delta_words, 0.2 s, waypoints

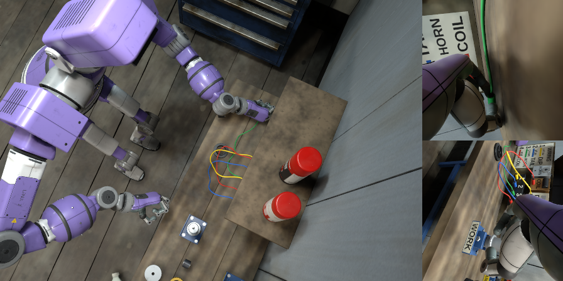R -129 1221 81, 43 67 -60, 76 8 64, 13, tips 18 27 107, 17 67 108, 6 44 74, -10 40 66. L 275 1316 527, 60 51 61, -71 1 70, 3, tips 17 -33 106, 18 -59 108, 6 -43 74, -10 -40 66. Base. Camera 1320, 3 96 28, 100 -3 0

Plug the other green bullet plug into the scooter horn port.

R right 0 open 1t500500500i499501501m500500500r500500500 L left 1 down 4 away 2 tipaway 0 close 3t501498500i501505499m500500500r500500500 B500500500
